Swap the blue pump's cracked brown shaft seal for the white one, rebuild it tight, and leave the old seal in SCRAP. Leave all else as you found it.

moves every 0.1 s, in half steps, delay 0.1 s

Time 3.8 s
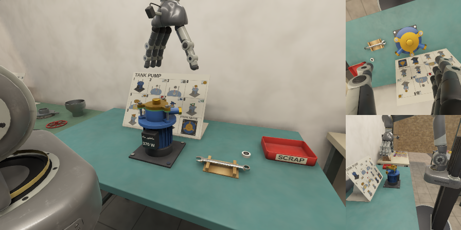C521 R501510401500600500422500562152t500408676i530590678m500590678r470590678e458420314

hold
Ri500503499r500503499
Ri500513494r500513494
Ri500520490r500520490
Ri500528483r500528483
Ri500522485r500522485
Ri500512491r500512491
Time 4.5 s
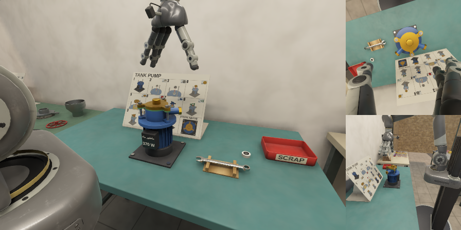C521 R501510401500600500422500562152t500407676i530619662m500590678r470619662e458420314

Ri500506495r500506495
Ri500503497r500503497
Rt500501500m500499500
Rt500509500m500491500
Rt500512500m500488500
Rt500511499m500489499
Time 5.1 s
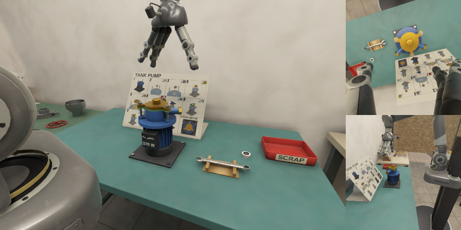C521 R501510401500600500422500562152t500410676i530621660m500587679r470621660e458420314

Rt500509499m500490499
Rt500508500m500489500
Rt500507500m500488500
Rt500507500m500488500
Rt500507500m500488500 B500500495
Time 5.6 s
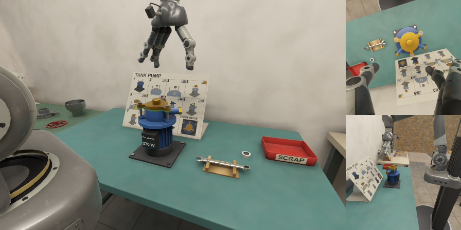C521 R501510401500600500422500562117t500426676i530621660m500566678r470621660e458420314

Rt500507500m500488500 B500500483
Rt500508499m500488500 B500500470
R504500498t500509500m500488498 B500500467
Rt500509500m500488493 B500500478
R497500500t500510500m500488487
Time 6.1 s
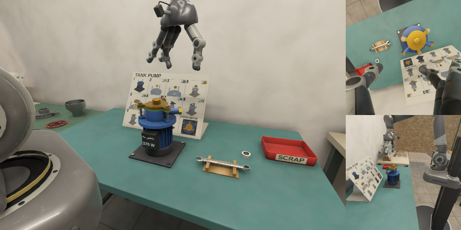C521 R511510395500600500427500569088t500437676i530621660m500548677r470621660e461420312

Rt500510500m500488485
Rt500510500m500489489
Rt500509498m500490495
Rt500511490m500491498
Rt500512486m500487499
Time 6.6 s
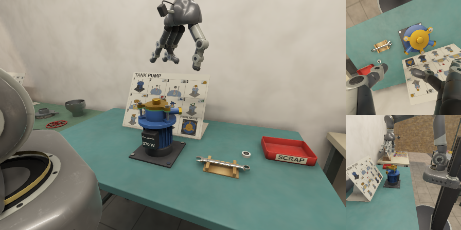C521 R511510395500600500427500569055t500450675i530621660m500529661r470621660e461420312

Rt500512484m500493499
Rt500511489m500495500
Rt500509494m500497500
Rt500507499
R496498499500508500500t500505501m500498500
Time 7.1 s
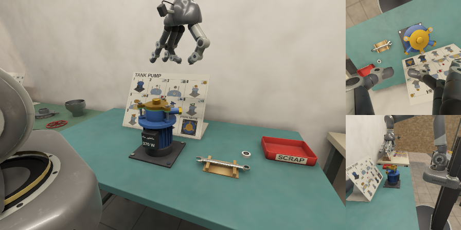C521 R511510395500600500427500569027t500468657i530621660m500519660r470621660e461420312

R477496498500538497500t500505501
R457494499502566494500t500506500
R452498498503576492500t500506500
R458506497503576495500t500505500
R465512498505578496500t500505500
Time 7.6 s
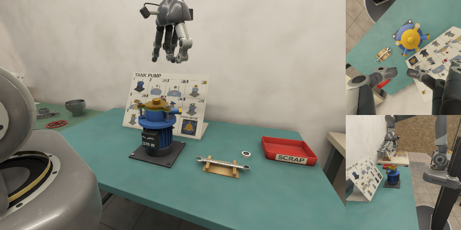C521 R504509395504600500463501593020t500475658i530621660m500518660r470621660e456418309

R467510499506580495500t500501499m500498499
R465510498506578495500t500501500m500499500
R468512497506578495500t500501499i500503497m500497499r500503497
R472512498508578496500t500502500i500504497m500501500r500504497
R472512498508578496500t500502499i500503497m500497499r500503497
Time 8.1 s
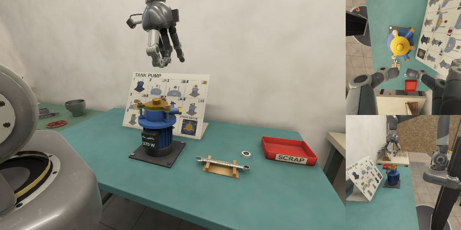C521 R494512394510600501538496593015t500478658i530621660m500517659r470621660e452418305

R471512499511576495500t500502500i500504496m500501501r500504496
R471514497511574495500i500502498m500501501r500502498
R473514496511574495500
R472514498512576494500
R471516499513576495500
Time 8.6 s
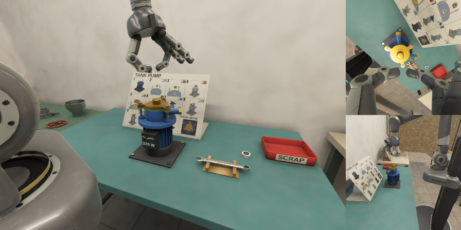C521 R487516393515599501590486542013t500480657i530625657m500517660r470625657e449417303

R471518497515574496500
R473518496515572496500
R472520498515572496500
R471522499516572494500
R472528498516570494500
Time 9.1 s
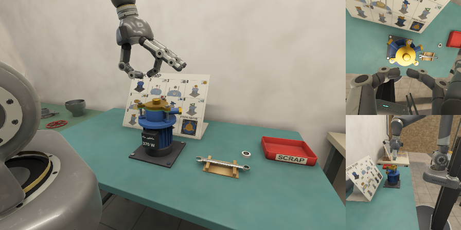C521 R479521393521598501593481469013t500481657i530625657m500517660r470625657e447417302

R473530496517568497500
R480538498515556496500
R488544499512542496500
R493534500507524500500
R497514500503508500500
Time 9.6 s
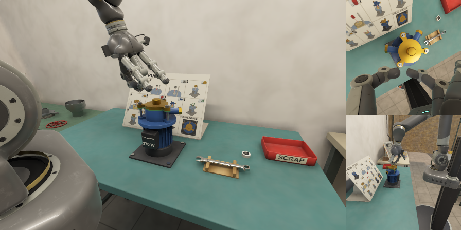C521 R473531392526597502560485421013t500481657i530625657m500517660r470625657e448417304

hold
hold
hold
R501498498
hold
hold
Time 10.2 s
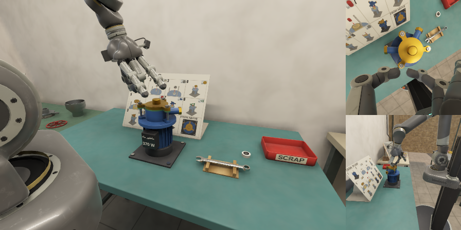C521 R473533392526596502557486419013t500481657i530625657m500517660r470625657e448417305

hold
R500508500494480501500
R502516501488458499500
R502516501487452498500
R500514500487452501500
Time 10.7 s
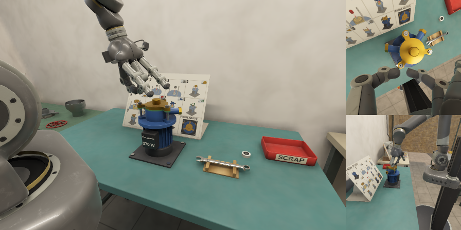C521 R473535392526597502572482433013t500481657i530625657m500517660r470625657e449418307

R500516500487452501500
R502518501488456499500
R502522501493474500500
R500524500498492499500
R501520498
